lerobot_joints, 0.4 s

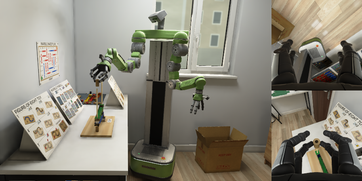R joints 3 38 32 49 22 -76 111, 845 -234 1140, 82 -4 -58, -4 -100 0, 36, tips 18 -26 147, 18 26 146, -18 16 149, -18 -17 149. L joints 51 -23 20 115 122 146 -133, 247 397 829, 0 0 -100, 91 -41 0, 126, tips 18 74 147, 18 -74 147, -18 -74 147, -18 74 147. Torso joints 739. Base. Camera 1961 365 1350, -93 -28 -22, -30 95 4
{"right_j1.pos": 2.8, "right_j2.pos": 38.1, "right_j3.pos": 31.8, "right_j4.pos": 49.3, "right_j5.pos": 21.6, "right_j6.pos": -75.9, "right_j7.pos": 111.1, "right_grip.pos": 28, "right_thumb_x.pos": 18.2, "right_thumb_y.pos": -26.1, "right_thumb_z.pos": 146.8, "right_index_x.pos": 18.4, "right_index_y.pos": 25.8, "right_index_z.pos": 146.4, "right_middle_x.pos": -18.4, "right_middle_y.pos": 15.8, "right_middle_z.pos": 148.8, "right_ring_x.pos": -18.4, "right_ring_y.pos": -16.9, "right_ring_z.pos": 148.6, "left_j1.pos": 50.6, "left_j2.pos": -22.9, "left_j3.pos": 20.0, "left_j4.pos": 114.9, "left_j5.pos": 121.5, "left_j6.pos": 146.0, "left_j7.pos": -133.0, "left_grip.pos": 100, "left_thumb_x.pos": 18.4, "left_thumb_y.pos": 74.0, "left_thumb_z.pos": 146.6, "left_index_x.pos": 18.4, "left_index_y.pos": -74.1, "left_index_z.pos": 146.5, "left_middle_x.pos": -18.4, "left_middle_y.pos": -74.1, "left_middle_z.pos": 146.5, "left_ring_x.pos": -18.4, "left_ring_y.pos": 74.1, "left_ring_z.pos": 146.5, "t1.pos": 739.3, "forward.pos": 0.0, "left.pos": 0.0, "turn_left.pos": 0.0}

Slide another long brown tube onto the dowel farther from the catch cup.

{"right_j1.pos": 2.9, "right_j2.pos": 39.6, "right_j3.pos": 30.5, "right_j4.pos": 47.9, "right_j5.pos": 21.0, "right_j6.pos": -74.1, "right_j7.pos": 110.5, "right_grip.pos": 29, "right_thumb_x.pos": 18.2, "right_thumb_y.pos": -26.2, "right_thumb_z.pos": 146.8, "right_index_x.pos": 18.4, "right_index_y.pos": 25.6, "right_index_z.pos": 146.6, "right_middle_x.pos": -18.4, "right_middle_y.pos": 4.5, "right_middle_z.pos": 145.3, "right_ring_x.pos": -18.4, "right_ring_y.pos": -6.1, "right_ring_z.pos": 144.8, "left_j1.pos": 50.6, "left_j2.pos": -22.9, "left_j3.pos": 20.0, "left_j4.pos": 114.8, "left_j5.pos": 121.5, "left_j6.pos": 146.0, "left_j7.pos": -133.1, "left_grip.pos": 100, "left_thumb_x.pos": 18.4, "left_thumb_y.pos": 74.0, "left_thumb_z.pos": 146.6, "left_index_x.pos": 18.4, "left_index_y.pos": -74.1, "left_index_z.pos": 146.5, "left_middle_x.pos": -18.4, "left_middle_y.pos": -74.1, "left_middle_z.pos": 146.5, "left_ring_x.pos": -18.4, "left_ring_y.pos": 74.1, "left_ring_z.pos": 146.5, "t1.pos": 739.3, "forward.pos": 0.0, "left.pos": 0.0, "turn_left.pos": 0.0}
